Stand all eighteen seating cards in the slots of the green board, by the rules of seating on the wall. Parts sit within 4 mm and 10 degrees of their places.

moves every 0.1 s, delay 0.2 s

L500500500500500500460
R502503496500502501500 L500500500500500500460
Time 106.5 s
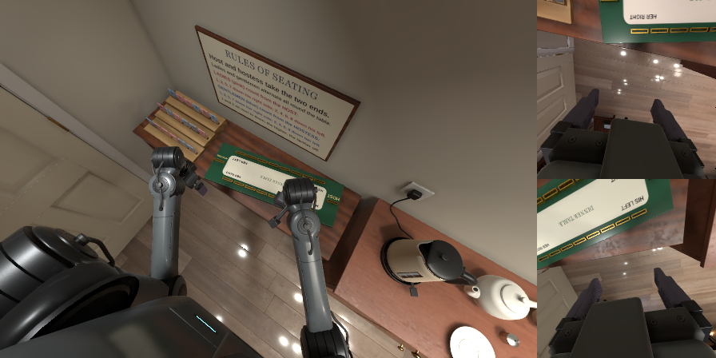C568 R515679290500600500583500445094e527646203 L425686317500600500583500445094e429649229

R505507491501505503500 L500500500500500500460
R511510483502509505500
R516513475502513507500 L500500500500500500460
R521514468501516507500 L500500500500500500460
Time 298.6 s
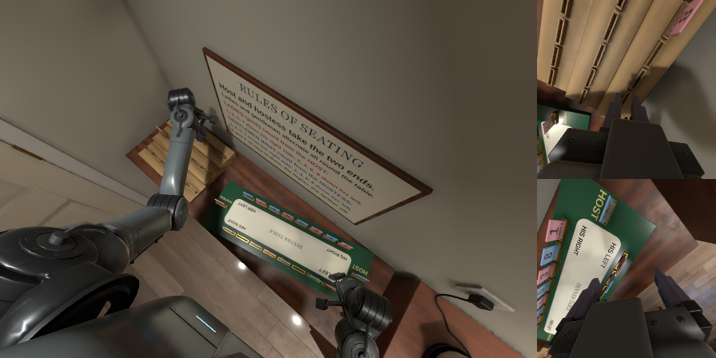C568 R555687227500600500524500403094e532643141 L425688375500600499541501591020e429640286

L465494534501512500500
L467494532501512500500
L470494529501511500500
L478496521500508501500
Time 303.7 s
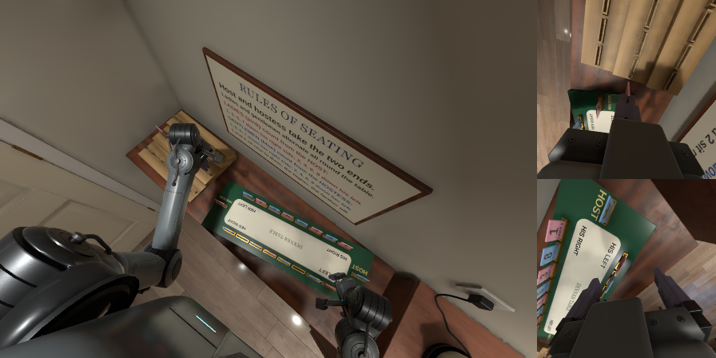C568 R555687227500600500524500403094e532644141 L442683329499600500555500584002e425651243

L527502452500497499500
L528502452499498500500
L527502452499498500500
L527502452500498499500
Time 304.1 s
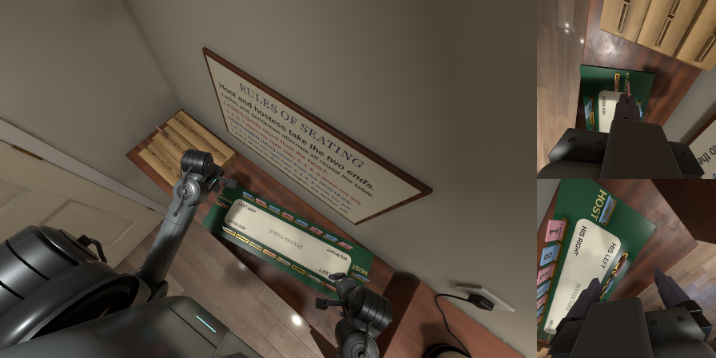C568 R555687227500600500524500403094e532644141 L454684307499600500551500586002e417649228

L527502452500498499500
L527502453500497500500
L526506454
L524512458499498499500
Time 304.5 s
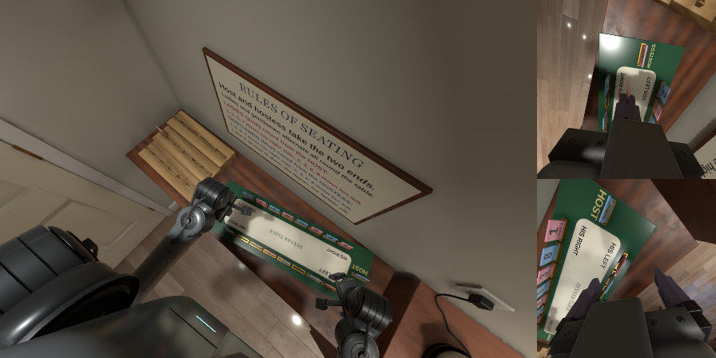C568 R555687227500600500524500403094e532643141 L466684286500600501548500588002e404644222

L518524469
L511533481
L505531492500500500500
L501522498
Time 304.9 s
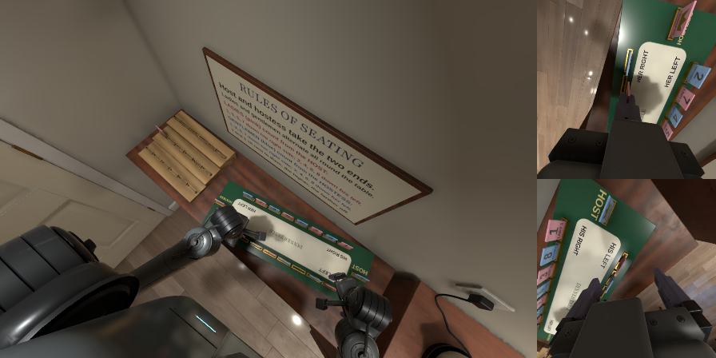C568 R555687227500600500524500403094e532643141 L474694272500600500546500589002e397642225

L500511501
hold
hold
hold
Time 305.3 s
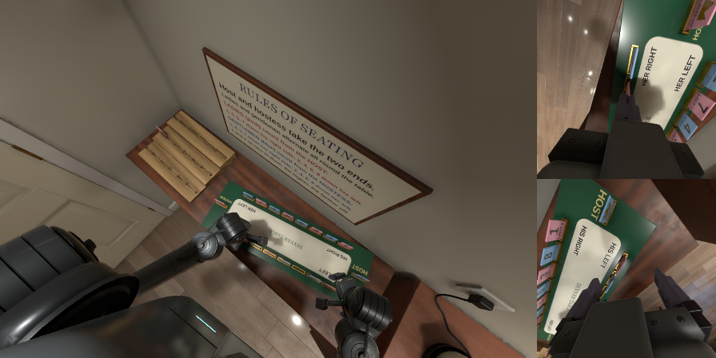C568 R555687227500600500524500403094e532643141 L475700272500600500546500589002e397642225

hold
L500501500
L500503500
L499504500
L499505499
L500505499
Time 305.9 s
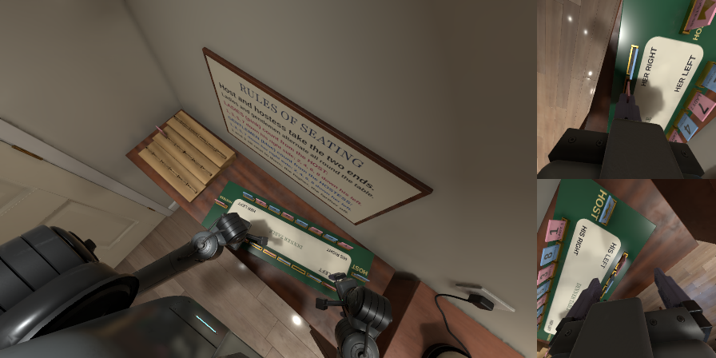C568 R555687227500600500524500403094e532643141 L474701272500600500546500589002e397642225

L500505500
L500505501
L500505500
L500505500
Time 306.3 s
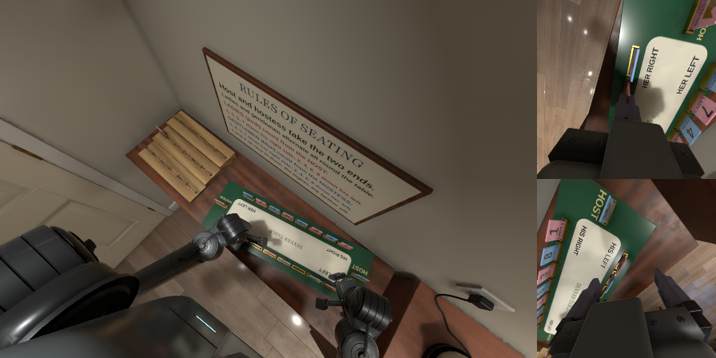C568 R555687227500600500524500403094e532643141 L474703272500600500546500589002e397642224

L500505500
L500505500
L500504500
L500502500500500500518
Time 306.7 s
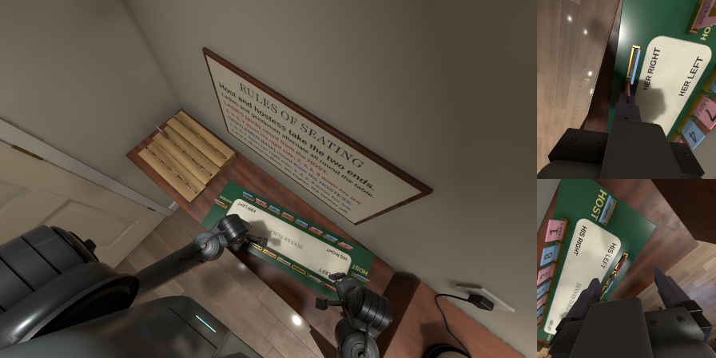C568 R555687227500600500524500403094e532643141 L474705271500600500546500589002e398642224

hold
hold
hold
hold
hold
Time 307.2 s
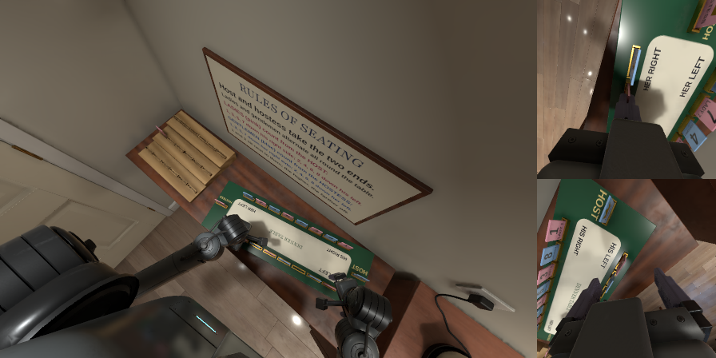C568 R555687227500600500524500403094e532643141 L474706271500600500546500589003e398642224

hold
hold
L500491500
L499481501
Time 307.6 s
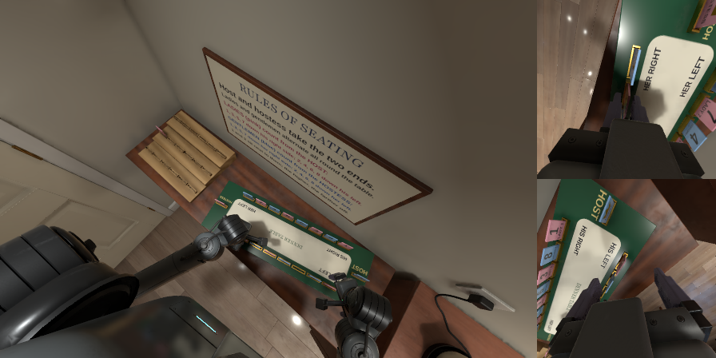C568 R555687227500600500524500403094e532643141 L474706271500600500546500589020e398642224

L496472505e500499496
L491467511e504499491
L482471523500501500500e512500484
L473479535500502500500e521502480
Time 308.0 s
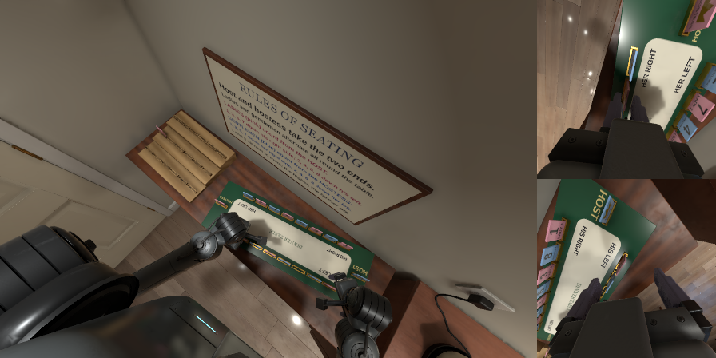C568 R555687227500600500524500403094e532643141 L473696273500600500546500589020e398641222

L467488540500502501500e528505483
L465493542500502501500e531508492
L464497543500503500500
L464499544
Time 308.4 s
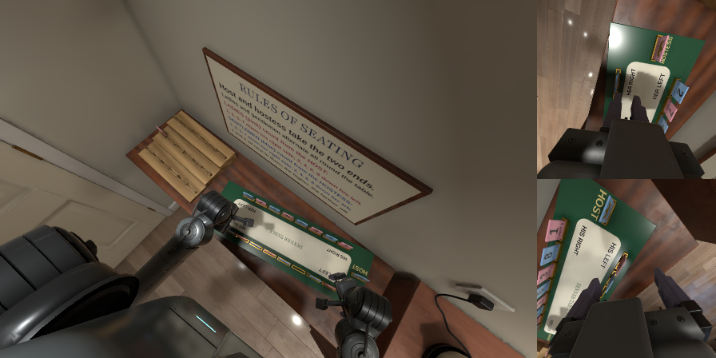C568 R555688227500600500524500403094e532644141 L461688288500600500549500587020e410643215

L465500544501502501500
L464500544501503501500
L464501544
L465501544500502501500
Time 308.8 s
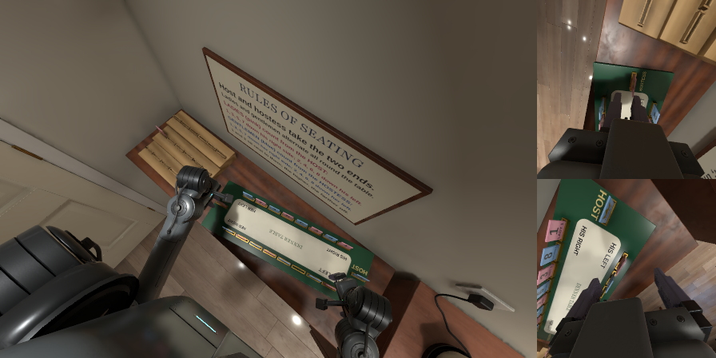C568 R555687227500600500524500403094e532643141 L445687307501600500552500586020e423648222

L464501544500503501500
L464500544
L465501544501502500500
L464501544501503501500
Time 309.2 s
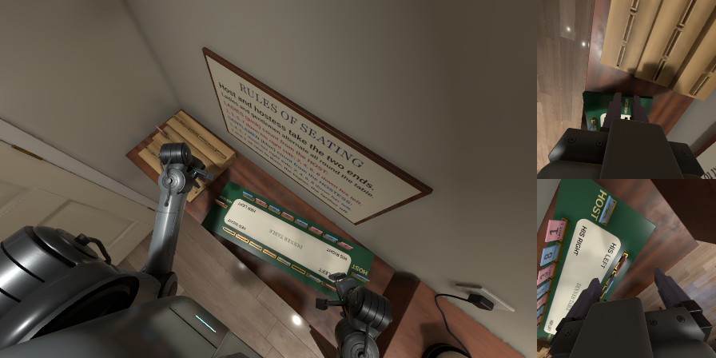C568 R555687227500600500524500403094e532643141 L429688325500600499555500584020e427651240

L465500543500503501500
L464500543
L464500543501502500500
L465500543501503500500
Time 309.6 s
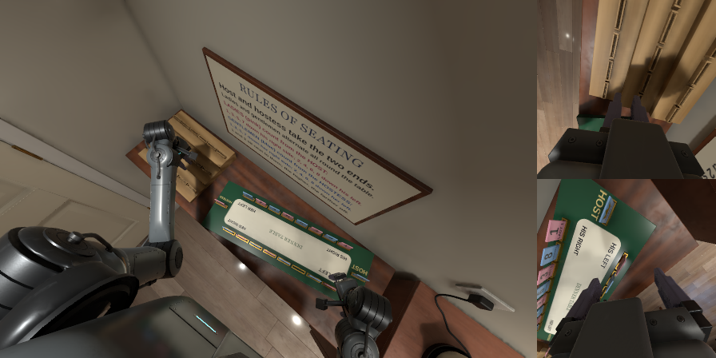C568 R555687227500600500524500403094e532643141 L414688344500600499558501581020e426650260

L465500543
L465500543501502501500
L465500543501503501500
L465501543
